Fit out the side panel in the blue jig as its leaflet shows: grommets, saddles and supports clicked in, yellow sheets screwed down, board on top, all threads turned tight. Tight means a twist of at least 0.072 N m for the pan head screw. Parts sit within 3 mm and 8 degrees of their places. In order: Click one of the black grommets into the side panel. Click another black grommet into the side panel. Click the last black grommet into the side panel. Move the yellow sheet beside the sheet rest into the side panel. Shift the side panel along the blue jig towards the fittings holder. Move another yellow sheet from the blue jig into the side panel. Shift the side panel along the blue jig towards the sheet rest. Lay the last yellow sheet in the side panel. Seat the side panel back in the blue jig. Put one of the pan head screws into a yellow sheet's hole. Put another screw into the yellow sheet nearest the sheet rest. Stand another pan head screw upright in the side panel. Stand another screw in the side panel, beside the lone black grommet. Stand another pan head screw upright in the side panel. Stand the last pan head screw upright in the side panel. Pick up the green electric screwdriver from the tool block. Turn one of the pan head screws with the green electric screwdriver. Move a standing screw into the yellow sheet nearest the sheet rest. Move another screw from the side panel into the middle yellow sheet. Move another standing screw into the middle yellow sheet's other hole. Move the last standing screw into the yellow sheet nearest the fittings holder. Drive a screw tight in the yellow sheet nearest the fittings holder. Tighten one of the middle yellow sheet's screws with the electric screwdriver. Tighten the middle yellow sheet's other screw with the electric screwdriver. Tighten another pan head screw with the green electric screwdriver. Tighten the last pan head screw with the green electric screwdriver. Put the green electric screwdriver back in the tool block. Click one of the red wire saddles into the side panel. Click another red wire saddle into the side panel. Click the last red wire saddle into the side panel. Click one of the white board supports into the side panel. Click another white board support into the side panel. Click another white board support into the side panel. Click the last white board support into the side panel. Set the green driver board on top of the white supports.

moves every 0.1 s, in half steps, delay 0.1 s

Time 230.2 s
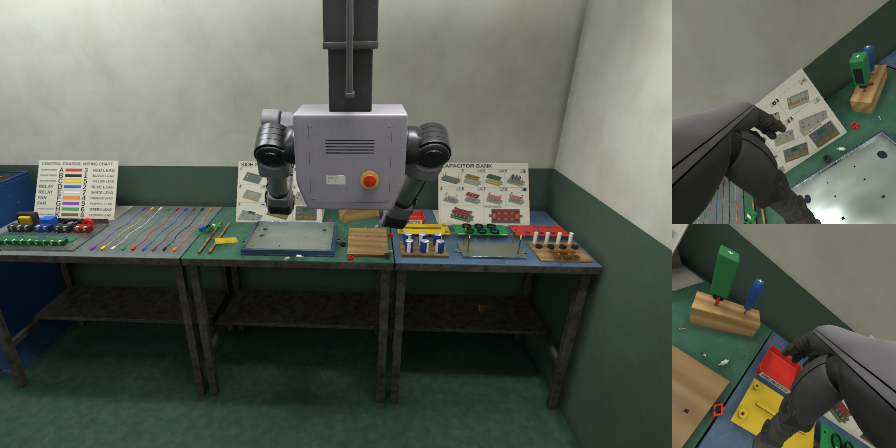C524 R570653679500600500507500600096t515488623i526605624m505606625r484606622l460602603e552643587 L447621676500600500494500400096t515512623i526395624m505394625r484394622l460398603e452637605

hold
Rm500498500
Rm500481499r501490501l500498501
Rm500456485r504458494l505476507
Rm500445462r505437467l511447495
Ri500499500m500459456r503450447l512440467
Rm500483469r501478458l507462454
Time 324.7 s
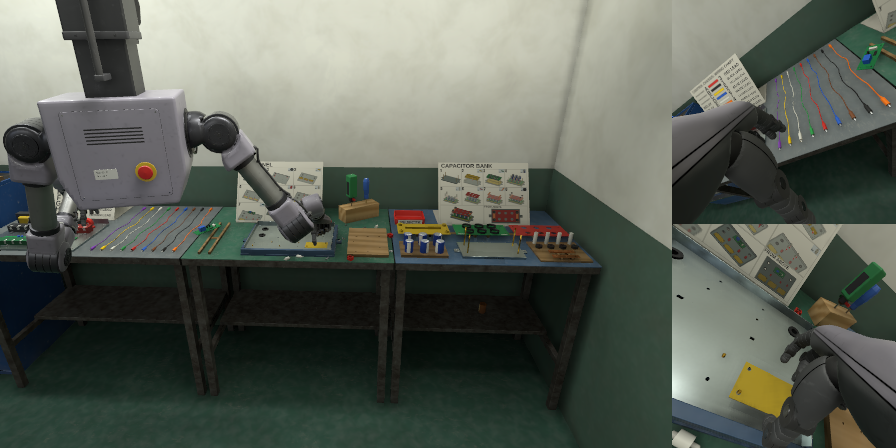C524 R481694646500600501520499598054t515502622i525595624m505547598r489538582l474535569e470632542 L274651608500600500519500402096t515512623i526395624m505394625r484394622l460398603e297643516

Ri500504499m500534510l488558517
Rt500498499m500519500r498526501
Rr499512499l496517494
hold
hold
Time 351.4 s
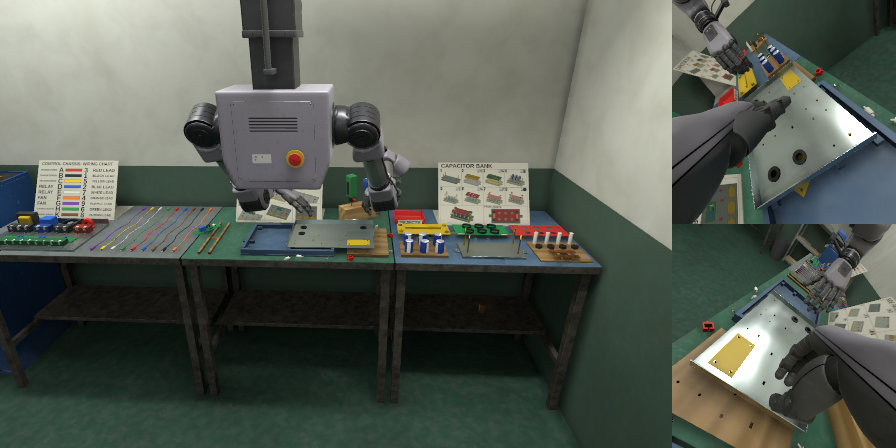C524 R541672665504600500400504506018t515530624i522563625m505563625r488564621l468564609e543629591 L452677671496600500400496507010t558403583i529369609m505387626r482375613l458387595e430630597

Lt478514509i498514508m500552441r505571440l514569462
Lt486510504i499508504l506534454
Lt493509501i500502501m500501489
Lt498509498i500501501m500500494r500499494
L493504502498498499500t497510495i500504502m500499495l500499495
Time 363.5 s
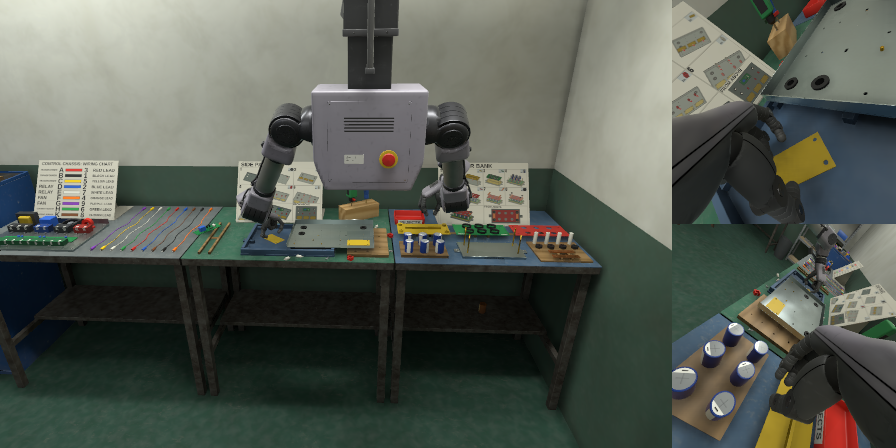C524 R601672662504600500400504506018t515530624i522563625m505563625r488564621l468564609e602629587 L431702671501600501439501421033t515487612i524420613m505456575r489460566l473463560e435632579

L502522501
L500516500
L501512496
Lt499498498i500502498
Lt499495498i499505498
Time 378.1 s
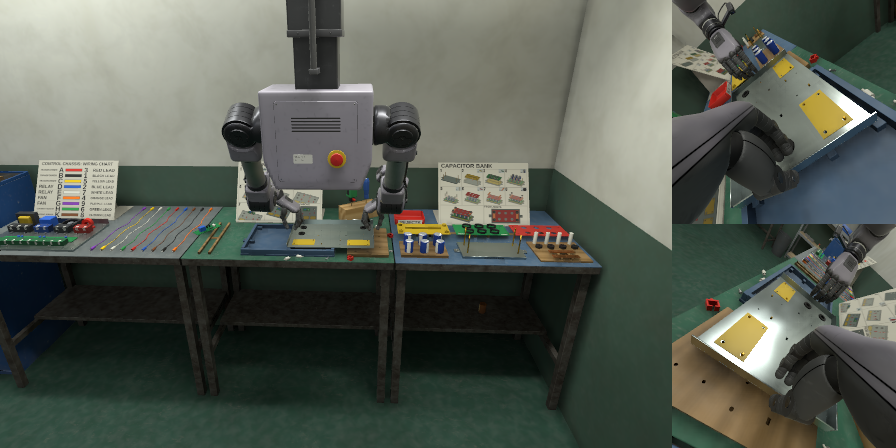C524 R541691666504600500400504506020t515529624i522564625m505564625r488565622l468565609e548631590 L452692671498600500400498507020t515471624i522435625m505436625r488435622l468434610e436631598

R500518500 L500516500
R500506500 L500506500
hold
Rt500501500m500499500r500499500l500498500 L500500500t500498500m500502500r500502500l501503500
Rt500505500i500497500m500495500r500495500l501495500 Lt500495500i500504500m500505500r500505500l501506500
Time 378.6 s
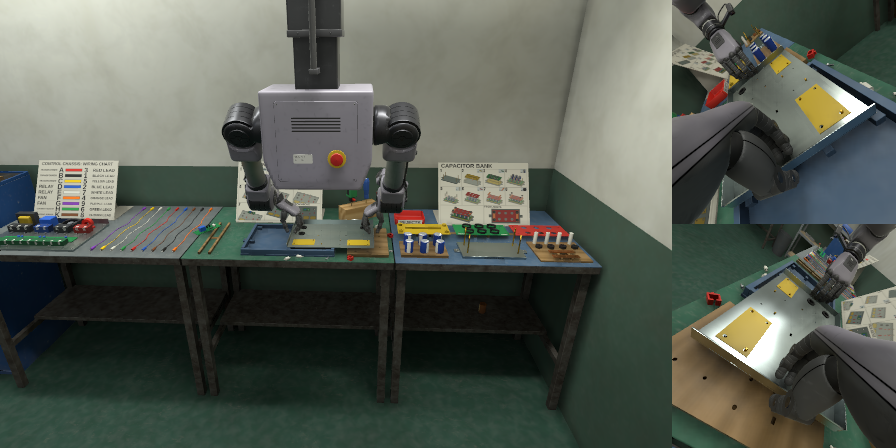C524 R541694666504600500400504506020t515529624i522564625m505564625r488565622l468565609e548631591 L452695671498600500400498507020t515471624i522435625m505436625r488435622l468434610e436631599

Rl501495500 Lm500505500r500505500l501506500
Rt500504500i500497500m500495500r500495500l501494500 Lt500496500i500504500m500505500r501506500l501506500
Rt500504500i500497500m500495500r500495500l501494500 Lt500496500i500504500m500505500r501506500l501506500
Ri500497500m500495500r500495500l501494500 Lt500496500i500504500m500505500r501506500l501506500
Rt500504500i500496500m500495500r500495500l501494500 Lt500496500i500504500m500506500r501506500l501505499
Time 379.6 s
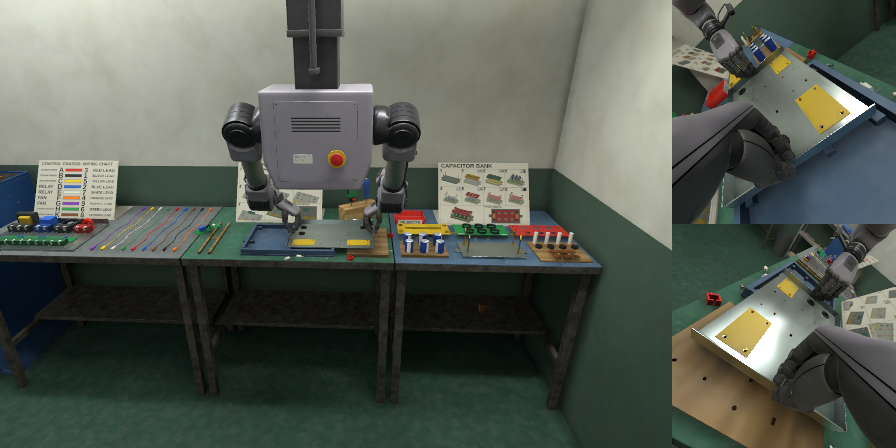C524 R541694666504600500400504506000t515539625i521555625m505554625r489553622l471552610e548631591 L452695671498600500400498507000t515461625i521446625m505446626r489447622l471448609e436631599

Rt501510497i500497499m500497499r500498499l500498500 Lt505466483i499515492m500511495r500506498
Rt503528489i499489495m500492497r500497499 Lt507457473i498521488m500514492r501508497
Rt506541477i499481489m500488494r500495498 Lt507458474r501508496
Rt507542474i498479488m500487493r501493497 Lr501509496
Ri498478488m500486493
Lr501508496
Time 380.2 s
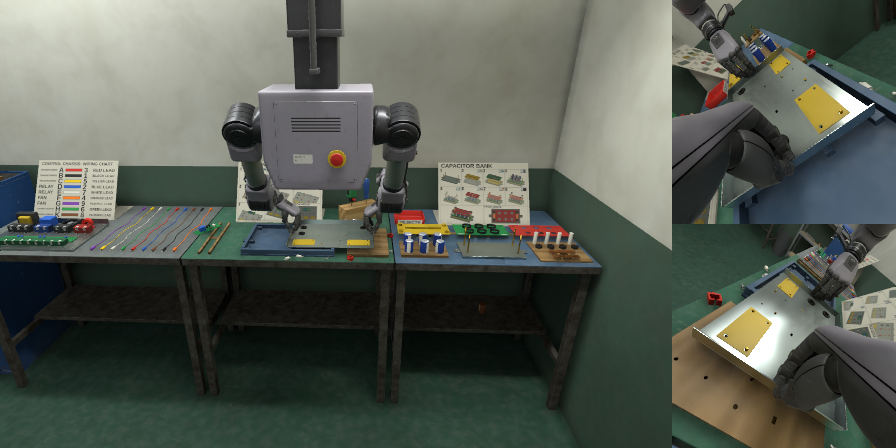C524 R541694666504600500400504506000t514542624i521552624m505553625r489553622l471550610e548631591 L452695671498600500400498507000t514458624i521448624m505448625r489448622l471451609e436631599

Ri498479489
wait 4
L501498502
hold
hold
R499490502 L501488502
R501482502 L501480504500502500500
R501472504 L502470507t509459474
R500470506499502502500 L502466507502500501500
R501474504 L501472504
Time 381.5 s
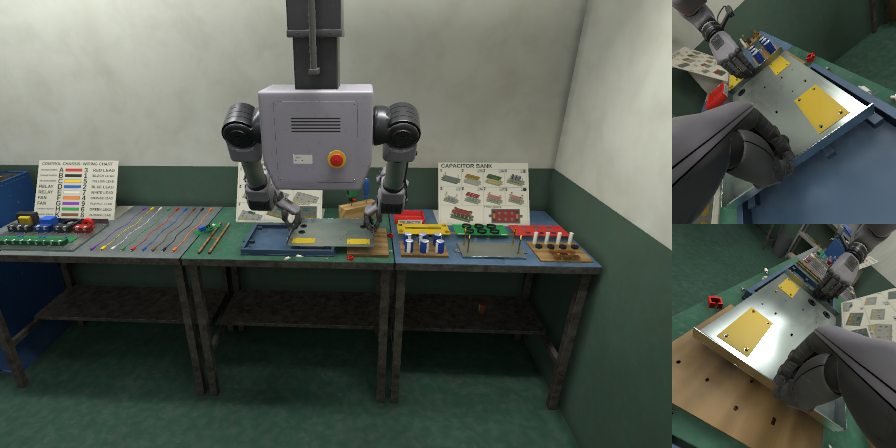C524 R541692665504600500400504506000t514542624i521553625m505553625r489553622l471550610e549631591 L452692671498600500400498509000t514458624i521448624m505448625r489448622l471451609e436630599

hold
hold
Rt508541475m500486492r501492496
hold
R499494504
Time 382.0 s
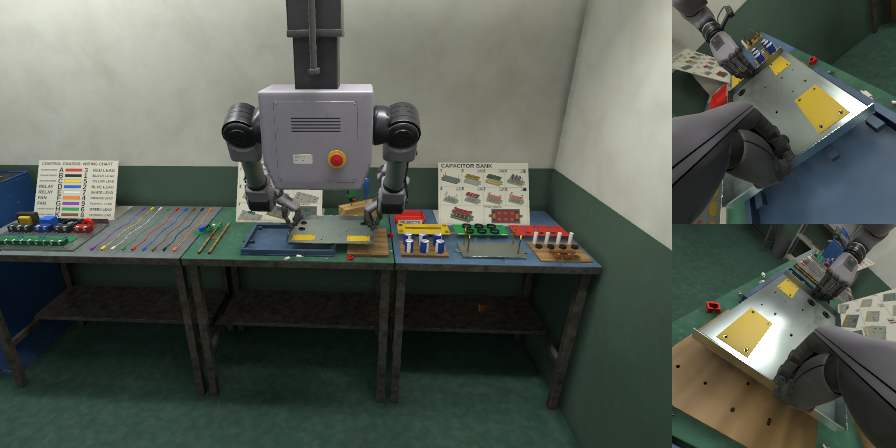C524 R542689665503600499400503506000t514542624i521553625m505553625r489553622l471550610e549631590 L452689672498600500400498509000t515458624i521448624m505448625r489448622l471451609e436631599

R498494506 L501494504
R498494508 L500494506
hold
hold
hold
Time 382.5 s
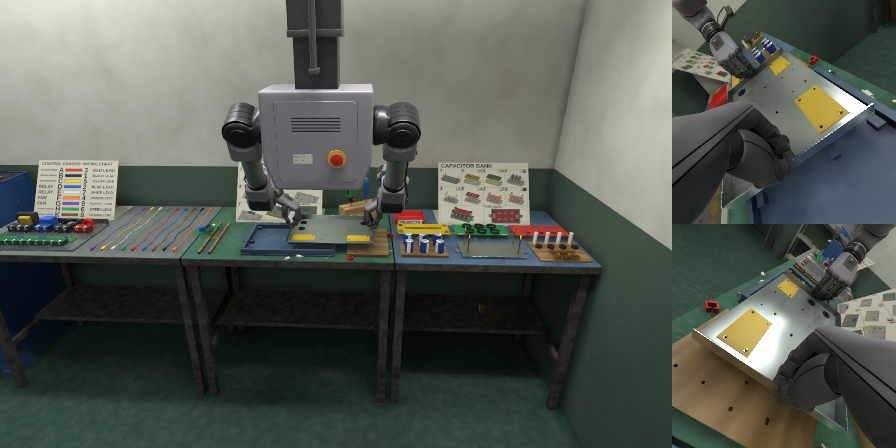C524 R541689666503600499400503506000t514542624i521552625m505553625r489553622l471550610e549631591 L452689672498600500400498509000t515458624i521448624m505448625r489448622l471451609e436630599

hold
B500505500
B500516500
Rt509541474i498480489m500485491 B500529500
B500541500
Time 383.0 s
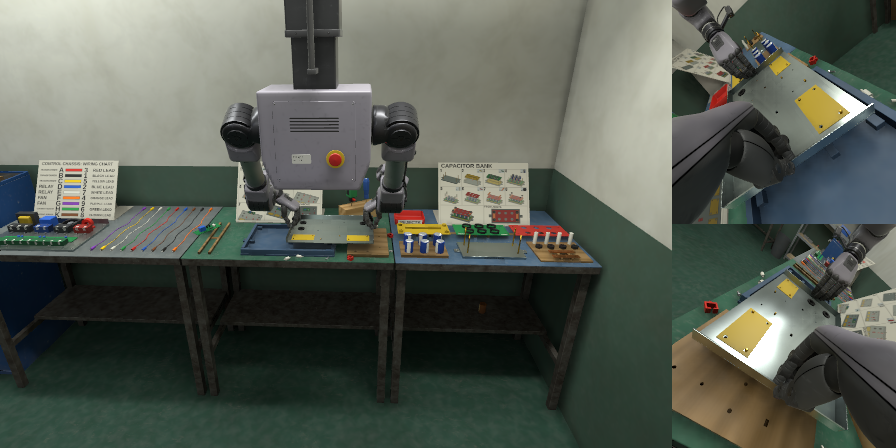C524 R540689666504600499400504506000t514542624i521552625m505553625r489553622l471550610e546631591 L451689672498600500400498509000t515458624i521448624m505448625r489448622l471451609e434631599

B500550500
B500556500
B500562500
B501564500
B501562500
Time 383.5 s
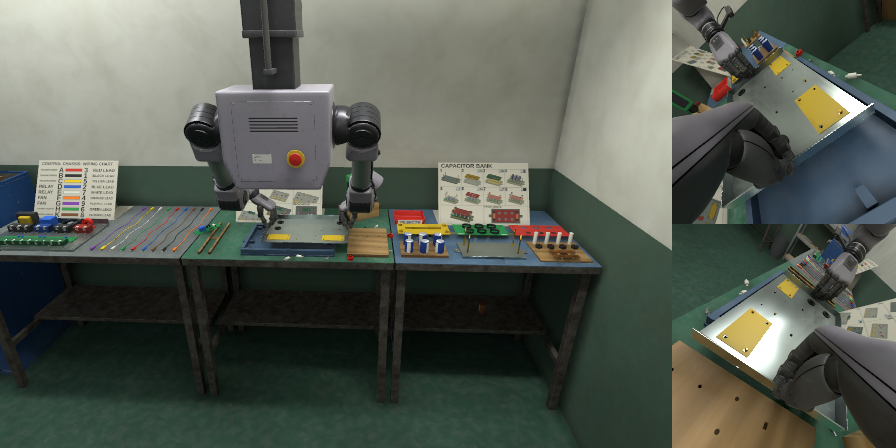C524 R511689668503600499400503506000t515542624i521552624m505552625r489552621l471550610e518631593 L422689674498600500400498509000t515458624i521448624m505448625r489448622l471451609e406631601

B500559500
B500552500
B500544500
B500535499
B500523499
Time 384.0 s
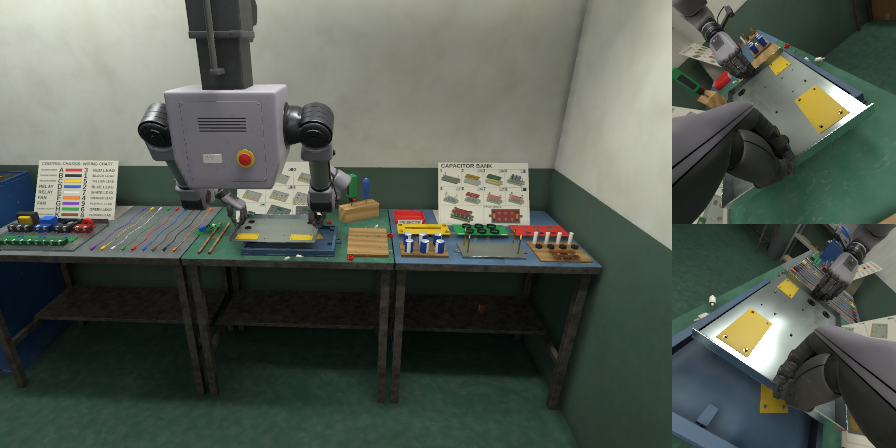C524 R480689670503600499400503506000t515542624i521552624m505553625r489552621l471550610e487631595 L390689676498600500400498509000t515458624i521448624m505448625r489448622l471451609e375631603

B500511500
L510496503
hold
hold
hold
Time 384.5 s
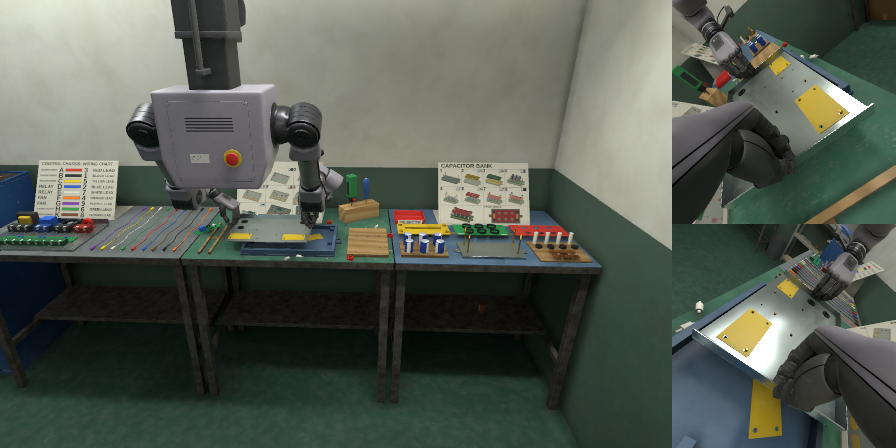C524 R474689671503600499400503506000t515542624i521552624m505552625r489552621l471550610e481631596 L384689677498600500400498509000t515458624i521448624m505448625r489448622l471451609e369630604

Ri498481490
R499494504
hold
hold
R474496504 L474496504
R447496505 L447496505
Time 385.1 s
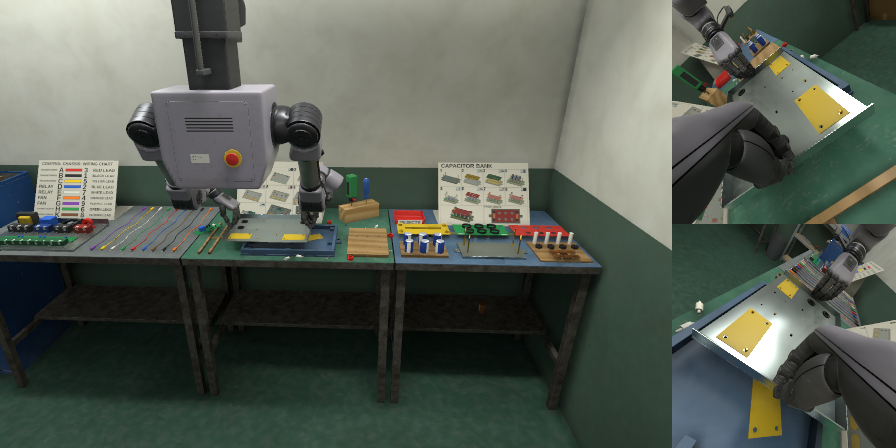C524 R473689671503600499400503506000t515542624i521552624m505552625r489552621l471550610e481631596 L384689677498600500400498509000t515458624i521448624m505448625r489448622l471451609e369630604

R431498505 L433496505t510459475m500514493r501509496
R434498506 L436496506
R445498504 L447500505
R455500505 L455502505
R470508503 L470508505
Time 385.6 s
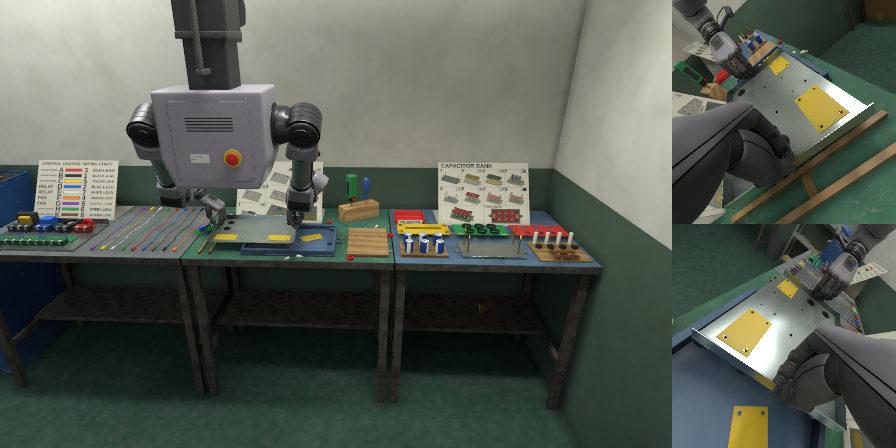C524 R457690671503600499400503506000t515542624i521552625m505553625r489553621l471550610e470630596 L368691677498600500400498509000t516458624i521448624m505448626r489448622l471451609e358629605

R487514503 L486514505
R498516501 L499516502
R500510500m500484490 L502512501
R499502502
L499500502
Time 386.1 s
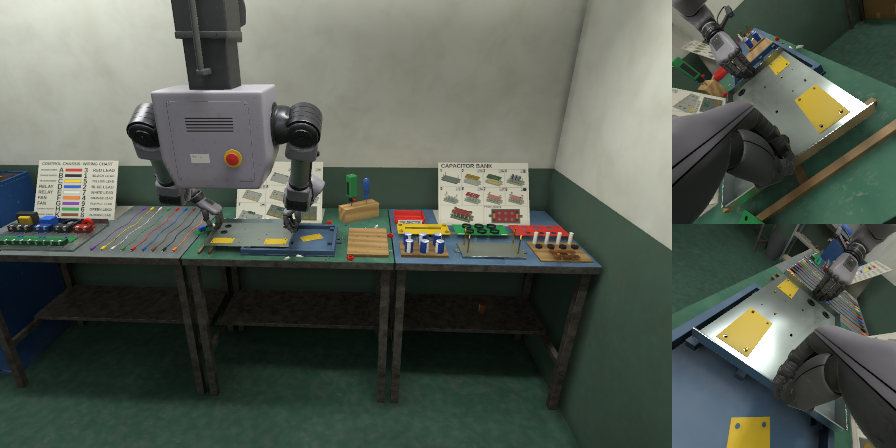C524 R454694671503600499400503506000t515542624i521552624m505552625r489552621l471550610e468630596 L365695677498600500400498509000t516458624i521448624m505448626r489448622l471451609e356627607

hold
hold
R499494502 L499494502
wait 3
R499494502 L499494502
hold
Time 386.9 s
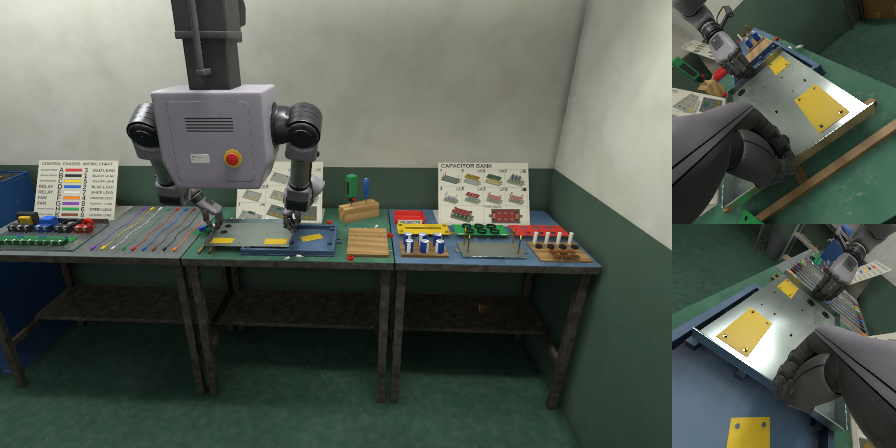C524 R454694671503600499400503506000t515542624i521552624m505552625r489552621l471550610e468630596 L365695677498600500400498509000t516458624i521448624m505448626r489448622l471451609e356627607

Lt508459475i498519490m500514492r501509495
Rt509541474i499482491r501492496
Rt509539477i499483492m500485491 Lt508461476
R499500504500500500500t504520491i499492496m500492496r500496498 L499500504500500500500t504480492i499509496m500507497r500504498
Rt499500500i500500499m500499500r500501500 Lt501500500i500499500m500501500r500500501
Rt499500500i500501500m500501500l500501500 Lt500501500m500499500r500499500l500499500
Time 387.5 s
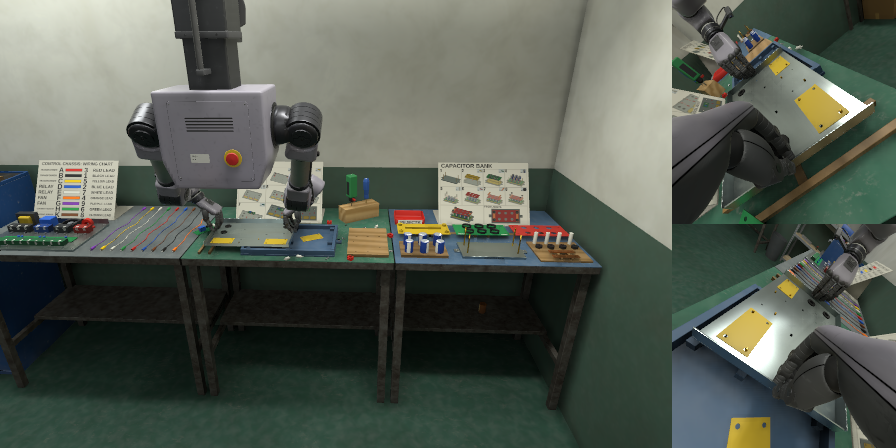C524 R454694671503600499400503506000t515541624i521553625m505553625r489553621l471550610e468630596 L365695677498600500400498509000t515459624i521447624m505448626r489448622l471451609e356627607

Rt500500499r500501500 Lr500499500
Rt500500499i500501500m500501499r500501500l500502500 L500500500t500500499i500500499m500499499r500499499l500498500
Ri500501500m500501500r500502500l499502500 Lt500501500i500499500m500498500r500498500l499498500
Rt500495500i500505500m500505500r500505500l499505500 Lt500505499i501494500m500494499r500495500l499495500
Rt500491499i501509500m500508500r499508500l497513501 Lt500509500i501489501m500491500r499491500l498488500
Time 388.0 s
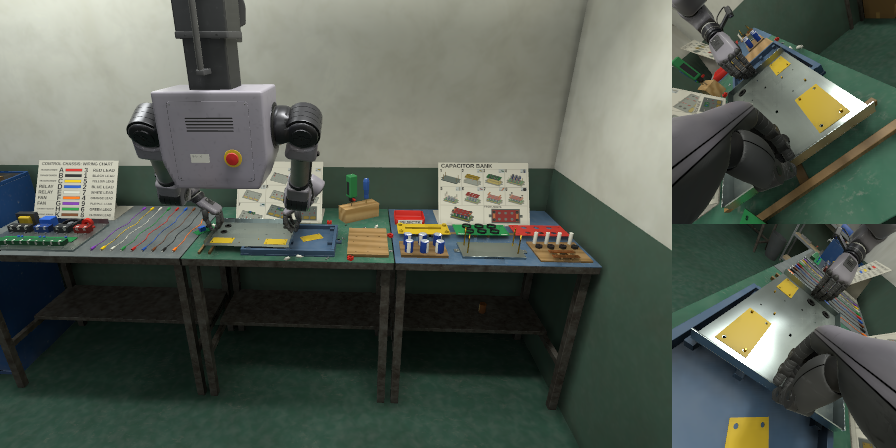C524 R454694671503600499400503506002t515538624i521555625m505555625r489555622l471552609e468630596 L365694677498600500400498509002t516462624i521445624m505445626r489445622l471448609e356627607

Rt500491500i501509501m500508500r499508500l498511500 Lr499492500
Rt500495500i500505500 Li500495501m500496500
Rt500499501i500501501r500502500l499503499 Li500500501l499496501
Rl500501500 Lt499500500i500502500
R500488500 L500488500
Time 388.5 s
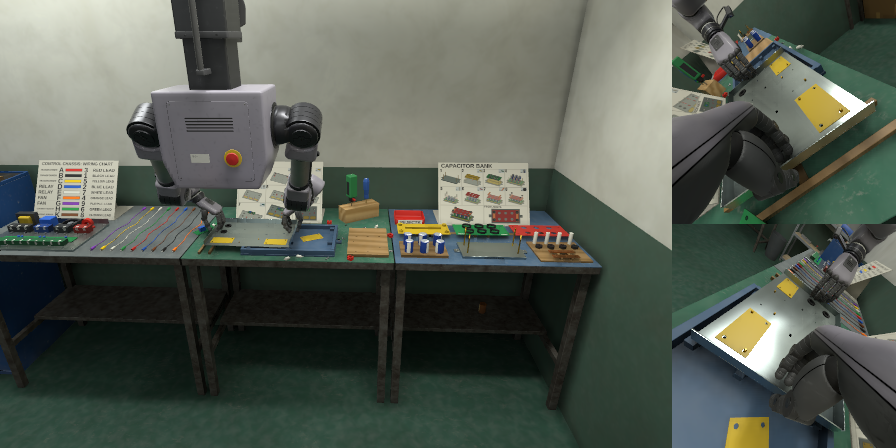C524 R454694671503600499400503506019t515530624i522564625m505564625r488564622l468564609e468630596 L365695677498600500400498509019t516470624i522435626m505437625r488436622l468436609e356627607

R500472500 L500470500
R500462500 L500456500r500500499
R500458500 L500452500
R500456500 L500450500
R500456500 L500450500
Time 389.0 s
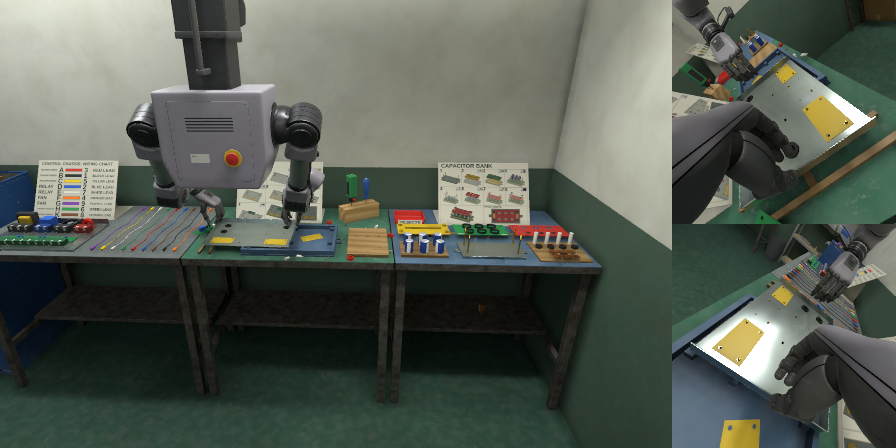C524 R454685671503600499400503506018t515530625i522563626m505564625r488564622l468564610e467630595 L365685677498600501400498509018t515470624i522437625m505437625r488437621l468435610e355629604

R500468500 L500450500
R500486500 L500450500
L500462500
hold
hold
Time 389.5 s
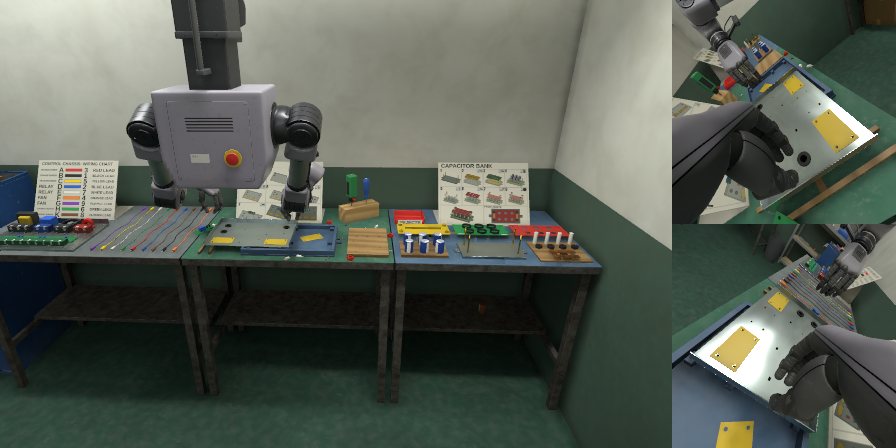C524 R454680671503600499400503506018t515530625i522563626m505564625r488564622l468564610e466630595 L365673677498600501400498509018t515470624i522437625m505437625r488436621l468435610e353629604

hold
hold
hold
R501500498 L499500498
hold
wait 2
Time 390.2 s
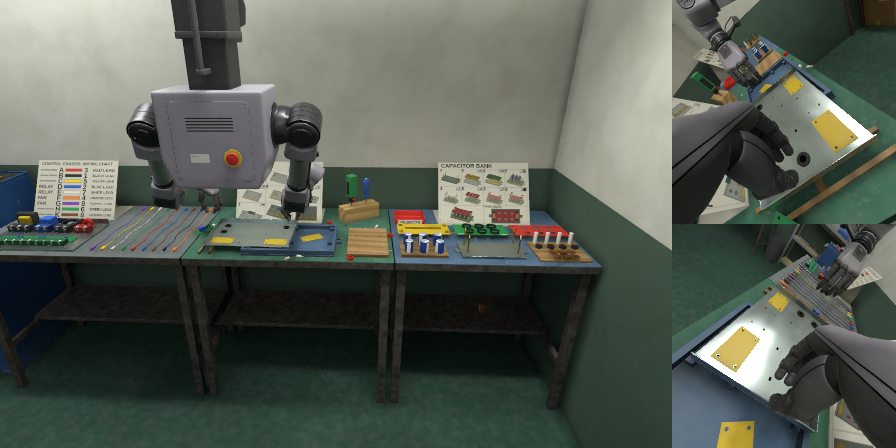C524 R454680671503600499400503506018t515530625i522563626m505564625r488564622l468564610e466630595 L365673677498600500400498509018t515470624i522437625m505437625r488436621l468435610e353629604

hold
Rt500498500i500503500m500499500
Rt500489502i501514502m500491494r500494497l500498499
Rt500474502i503528502m500480474r501481483l503486493
Rt500465499i503534499m500483461r501475461l505473475
Rt501469496i503527496m500492464r501484457l504477461
Rm500500477r500497468l502489463
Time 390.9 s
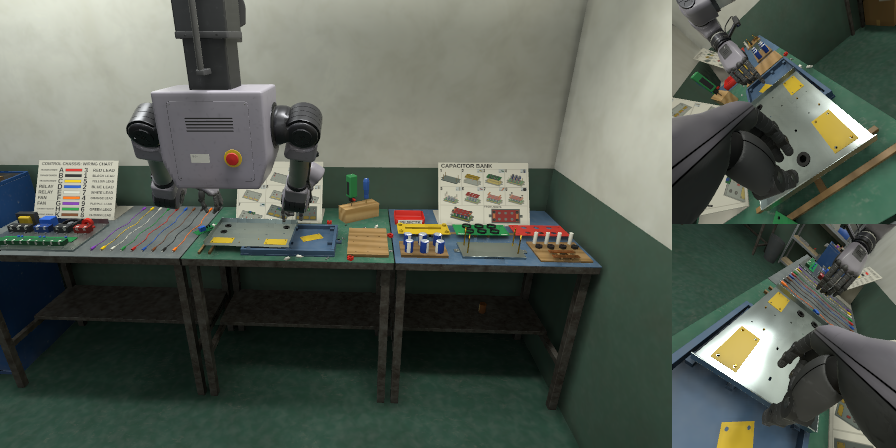C524 R454680671503600499400503506046t515506627i524591628m505544599r489543602l472548600e466630595 L365673677498600500400498509018t515470624i522437625m505437625r488436621l468435610e353629604

Rt500492498m500500489r500501486l500499478
Ri500501500m500499494r500499494
Rr500500495l500500496
Rl500501497
hold
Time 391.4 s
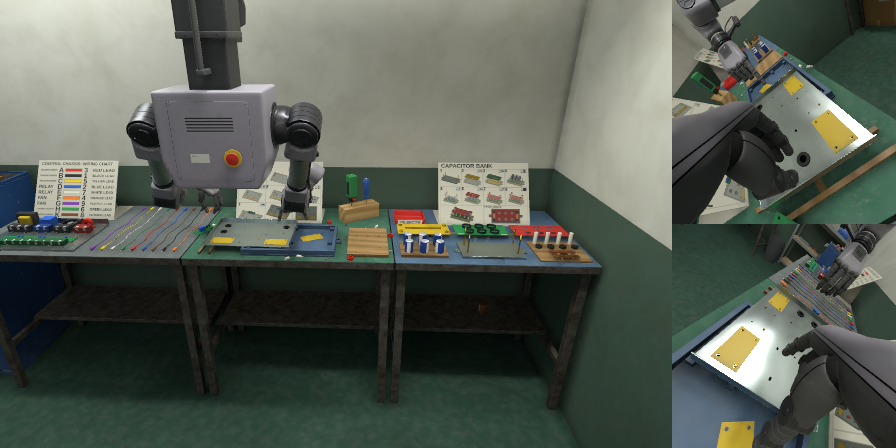C524 R454680671503600499400503506072t515488623i526605624m505543575r489539568l473537562e466630595 L365673677498600500400498509018t515470624i522437625m505437625r488436621l468435610e353629604

hold
L497494497500490500500
L494486492500474500500
R499500498 L491484487500464500500
L489484485500462500500
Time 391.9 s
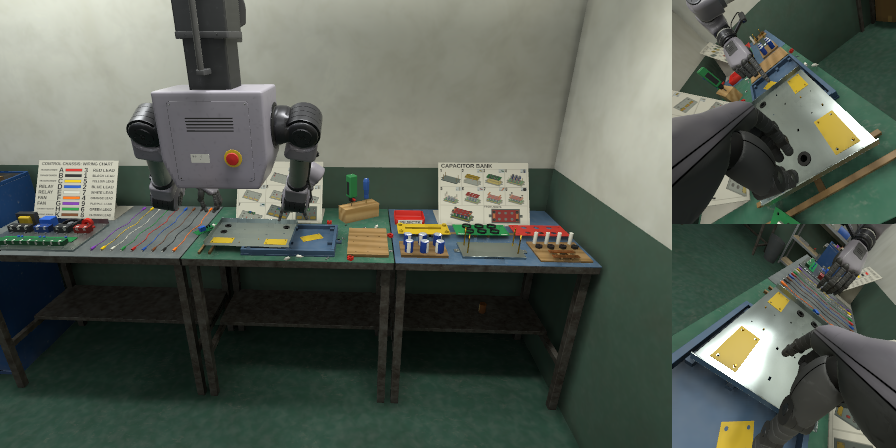C524 R454680671503600499400503506071t515488623i526605625m505543574r489540566l473538560e466630595 L364671676498600500400498500018t515470624i522437625m505437625r488436621l468435610e351630601

L491482487501464498500
L491482487501462498500
L491482487500462500500
L491484487500464500500
L490484489501464498500
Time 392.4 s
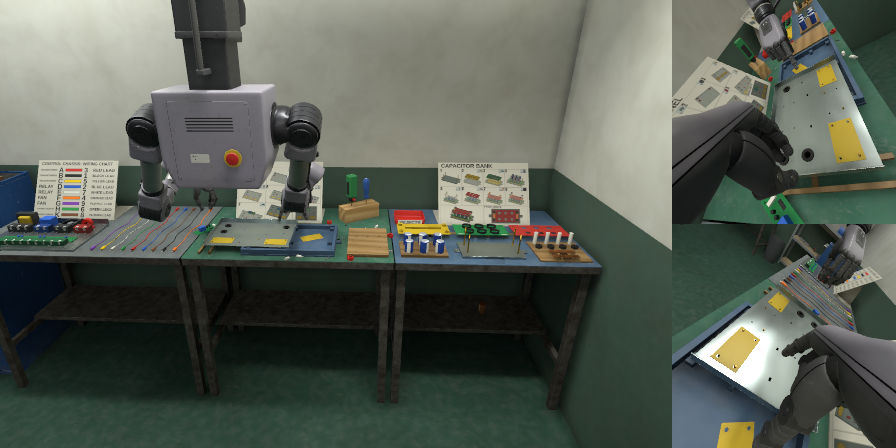C524 R454680671503600499400503506071t515488623i526605625m505543574r489540566l473538560e466631594 L362666672498600499407498464018t515470624i522437625m505437625r488436621l468435610e344635589

L491482487501462498500
L491482487500462500500
L491482487500462500500
L491482487502464501500
L491482487502464501500
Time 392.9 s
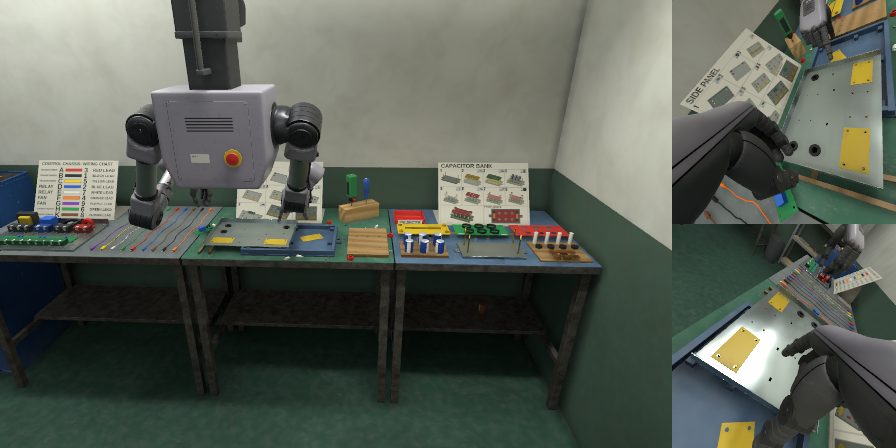C524 R454680671503600499400503506071t515488623i526605625m505543574r489540566l473538560e466631594 L359661669499600499426499433018t515470624i522437625m505437625r488436621l468435610e341637579

L491484487500462500500
L491484487500462500500
L491482487500464500500
L491484487500464500500
L491482487500462500500
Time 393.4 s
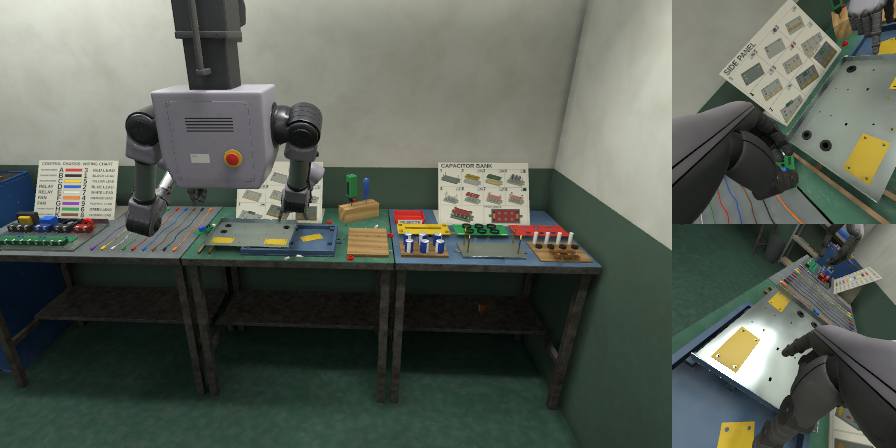C524 R454680671503600499400503506071t515488623i526605625m505543574r489540566l473538560e466631594 L356656665499600500454499411018t515470624i522437625m505437625r488436621l468435610e342640571

L491482487500462500500
L491482487500464500500
L491482487500464500500
L494488490500472500500
hold
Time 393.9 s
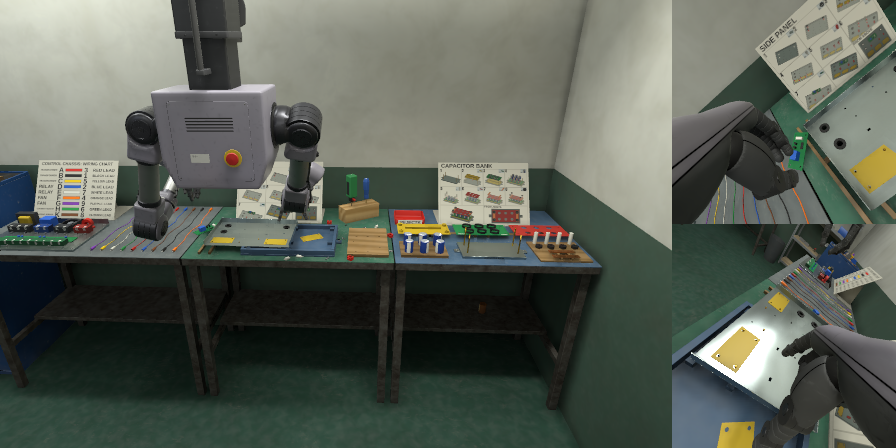C524 R454680671503600499400503506071t515488623i526605625m505543574r489540566l473538560e466631594 L354651662500600500488500401018t515470624i522437625m505437625r488436621l468435610e349642568

hold
hold
hold
L500500500 B499502504
B495507515
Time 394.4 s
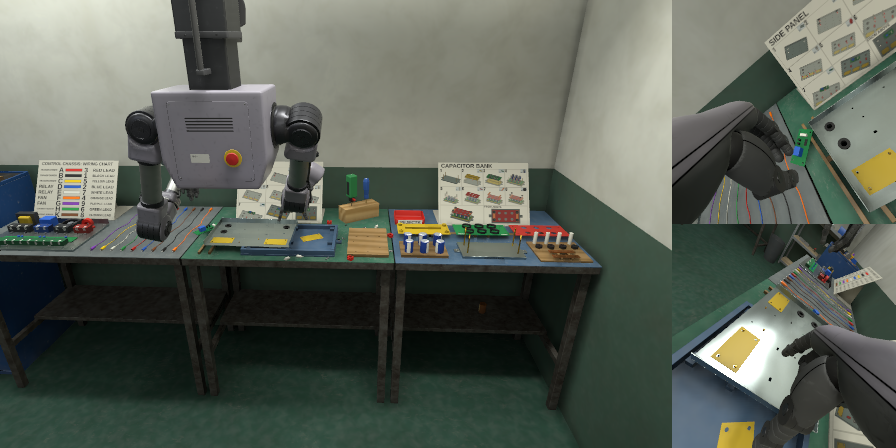C524 R454680671503600499400503506071t515488623i526605625m505543574r489540566l473538560e466631594 L354651661500600500494500400018t515470624i522437625m505437625r488436621l468435610e352643567

B489514529
B483520543
L495500497 B479525554
B476530563
B473533569
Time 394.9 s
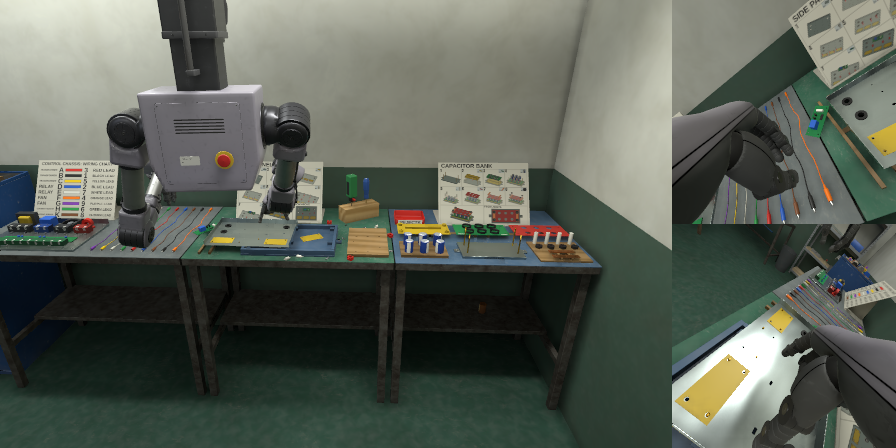C524 R429680667503600499400503494071t515488623i526605625m505543574r489540566l473538560e451631593 L331651646500600500506500400018t515470624i522437625m505437625r488436621l468435610e340643552

B473533571
B473532571
B474530567
B476528561
B480524552
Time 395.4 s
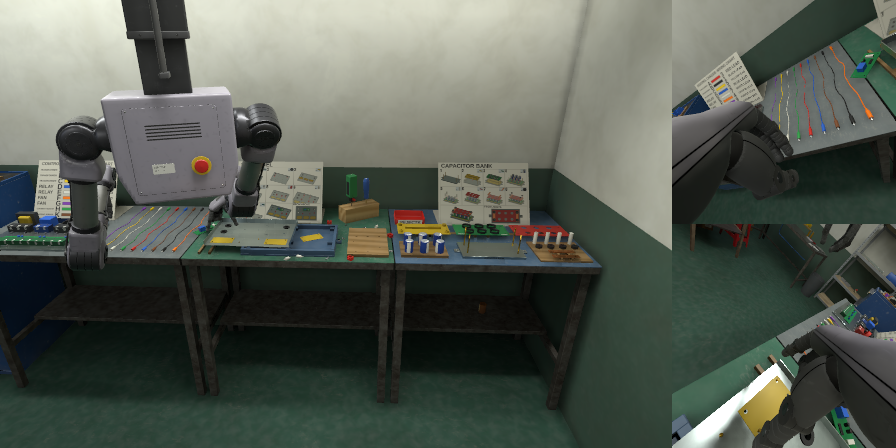C524 R378680649504600500405503468071t515488623i526605625m505543574r489540566l473538560e418630584 L288651602500600500532500405018t515470624i522437625m505437625r488436621l468435610e322643515

B486518539
B491513527
B496506513
hold
hold
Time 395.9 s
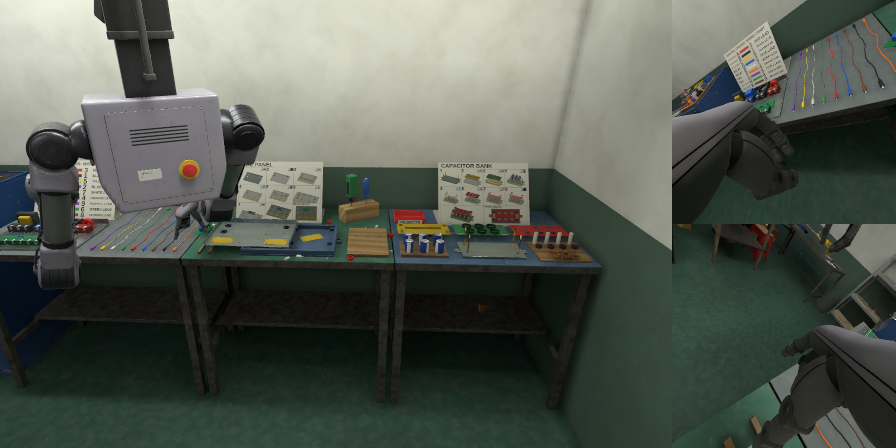C524 R354680635503600501411503455071t515488623i526605625m505543574r489540566l473538560e403630576 L272651576500600500545500410018t515470624i522437625m505437625r488436621l468435610e317643494

hold
hold
hold
hold
R538496512500516500500t500505501i500499500
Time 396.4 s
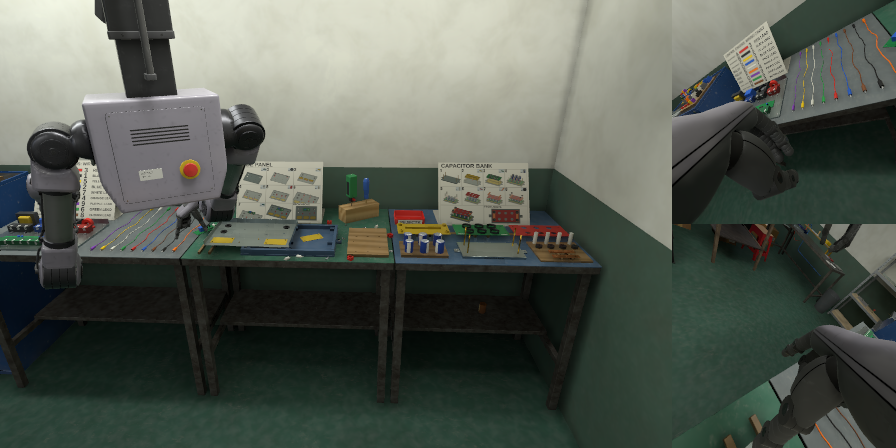C524 R355680636503600501411503455071t515488623i526605625m505543574r489540566l473538560e404631576 L272651577500600500544500410018t515470624i522437625m505437625r488436621l468435610e318643495

R576492524500532500500t500509501i500496501
R598494530500538500500t500511501i499493501
R594496529501536502500t500511500i499491501
R588500527501536502500t500511495i499490500
R590502528499536502500t500511490i499490496
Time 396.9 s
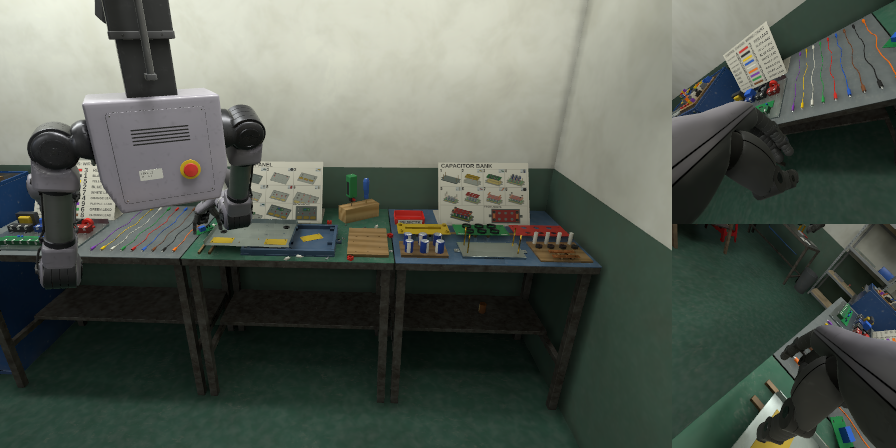C524 R371679641503600500403503477058t515498624i525599626m505543574r489540566l473538560e420637574 L273651577500600500544500410018t515470624i522437625m505437625r488436621l468435610e318643495

R592502528500536500500t500505494i499490492
R589504530500536500500t500503493
R588506527501536502500t500503495i500496493
R590506528502536501500t500502498i500498498
R592506528502538501500t500508499i499491498m500500499r500500499l500500499
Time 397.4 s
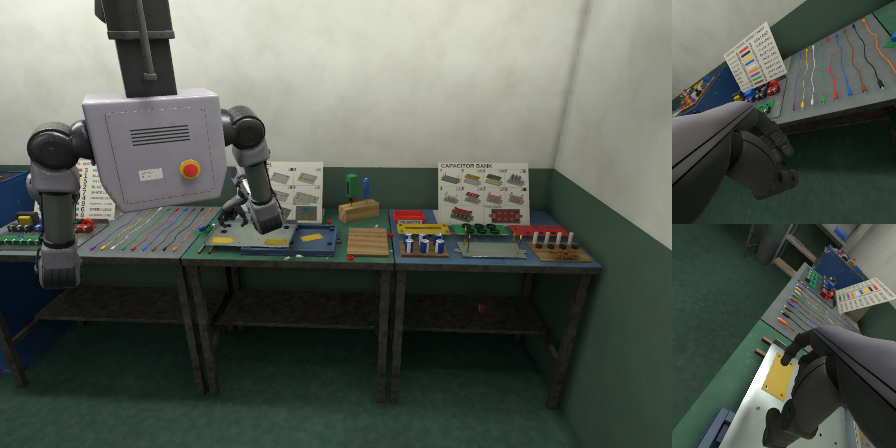C524 R398679649502600500401502515036t515512614i524583617m505543574r489540566l473538560e447639573 L272651577500600500544500410018t515470624i522437625m505437625r488436621l468435610e318643495

R588506527501536502500t500500499i500499498m500501500r500500501l500500499
R588508527499536502500t500503499i500497499r500501500
R590510528500538500500t500509498i499492498m500500498r500501498l500500498
R592510528502538501500t500498499i500502498m500499500r500500499l500500501
R590510528502536501500m500500501r500499501
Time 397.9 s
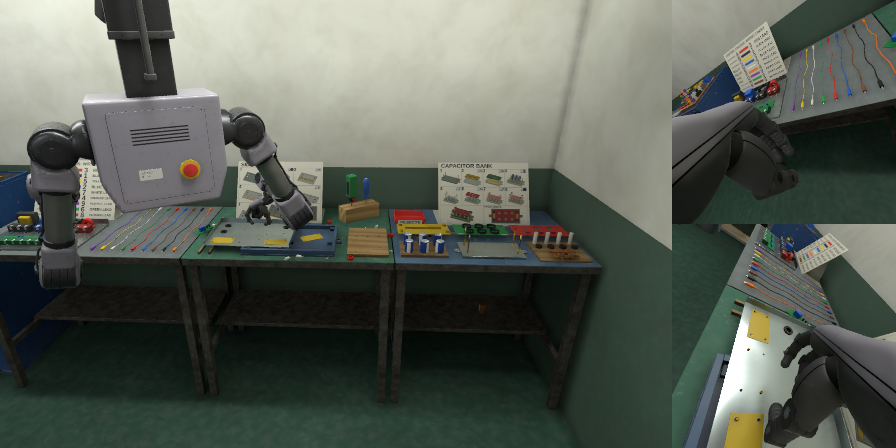C524 R423681657501600500413501549027t515518612i523576615m505544574r489541565l473538558e471634571 L272651577500600500544500410018t515470624i522437625m505437625r488436621l468435610e318643495

R588512527502536501500t500493500
R588514527502536501500i500502500r500500501
R590514528502536501500
R592514528502536501500
R590516528502538501500
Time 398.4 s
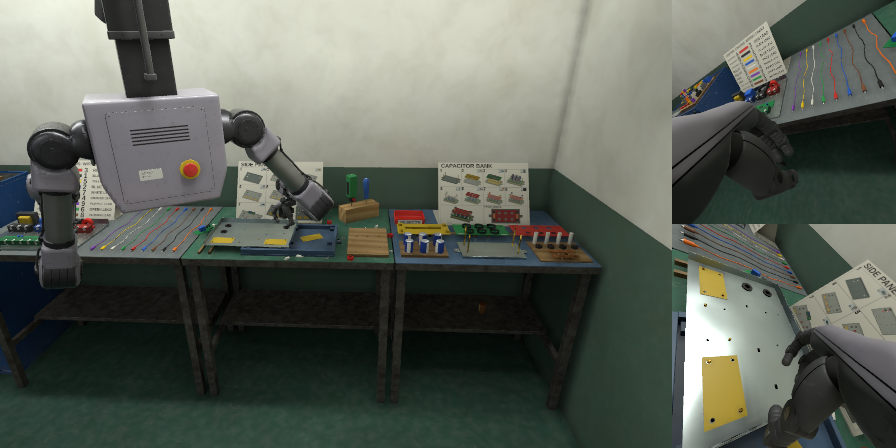C524 R446684664500600500432500574034t515513611i524580613m505544575r489540566l473538560e486625570 L272651577500600500544500410018t515470624i522437625m505437625r488436621l468435610e318643495

R590516528500538500500
R590520528500536500500
R584524526502534499500
R565534521502528499500
R538538512500516500500
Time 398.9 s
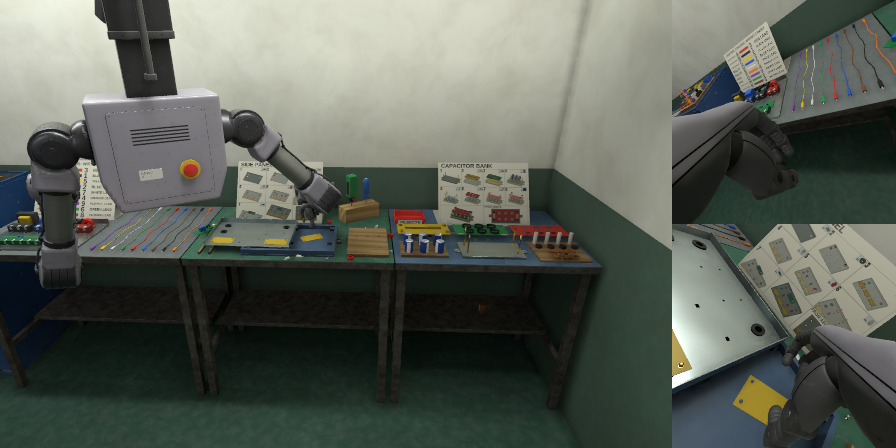C524 R473690673499600501465499594034t515513611i524580613m505544575r489540566l473538560e491621572 L272651577500600500544500410018t515470624i522437625m505437625r488436621l468435610e318643495

R515526504500508500500
R504510501
hold
hold
R485514496501498498500
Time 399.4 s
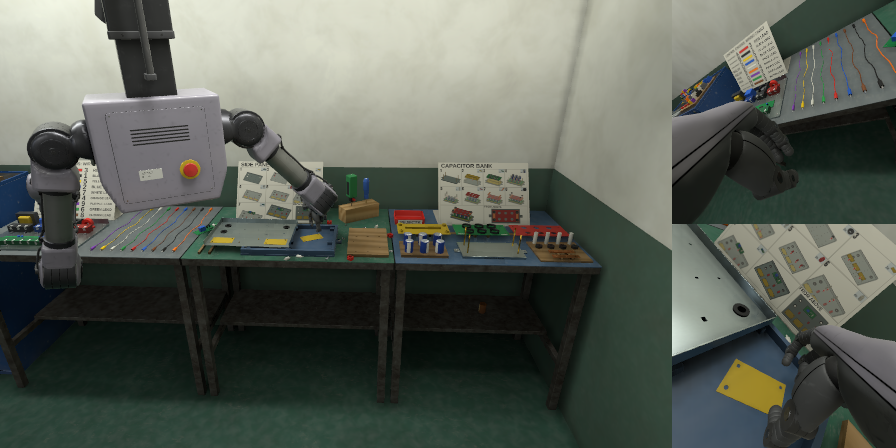C524 R478695674499600501473499596034t515513611i524580613m505544575r489540566l473538560e488622573 L272651577500600500544500410018t515470624i522437625m505437625r488436621l468435610e318643495

R473526493
R469532492
R477530494
R486530496
R496530499
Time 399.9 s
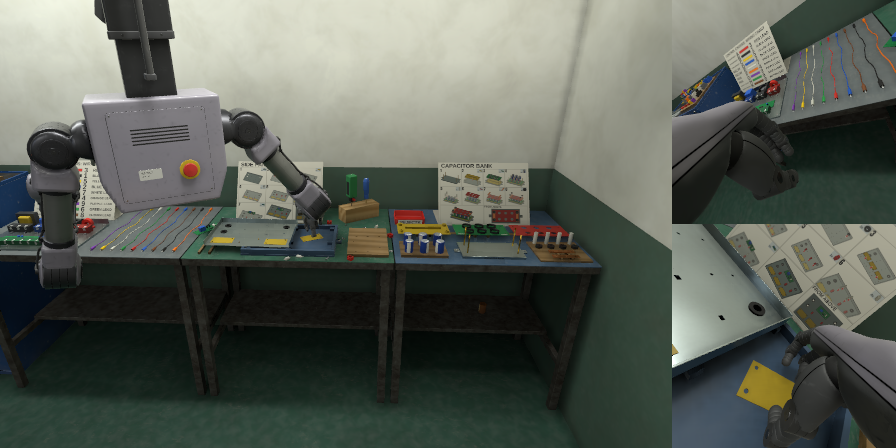C524 R473701673500600501472499596034t515513611i524580613m505544575r489540566l473538560e483627572 L272651577500600500544500410018t515470624i522437625m505437625r488436621l468435610e318643495

R499524498
R499516498
hold
Rt500503498i500499498
Rt500506498i500495497
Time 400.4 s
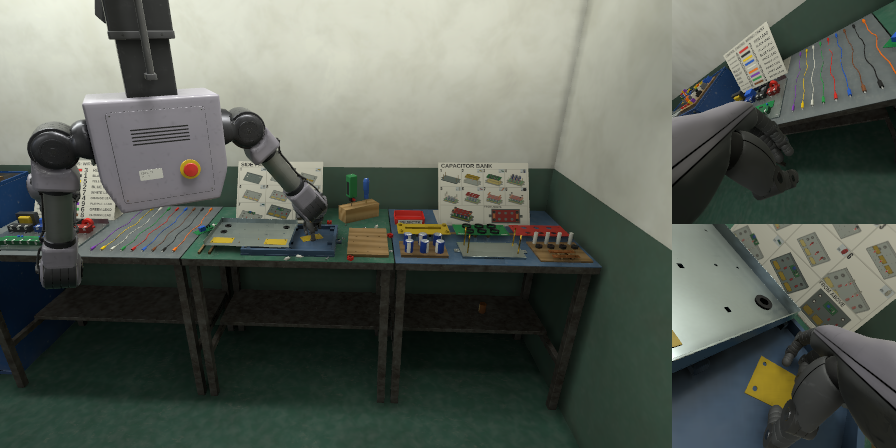C524 R472705673500600502472498596034t516513611i524579613m505544575r489540566l473538560e479628573 L273651577500600500544500410018t515470624i522437625m505437625r488436621l468435610e318643495

R499510496500500500500
Rt500504499i500495499
Rt500502500i500499500
Rt500505500i500497499m500500499r500500499l500500499
Rt500508499i499494498m500500497r500500497l500500497
Rt500509499i499493498
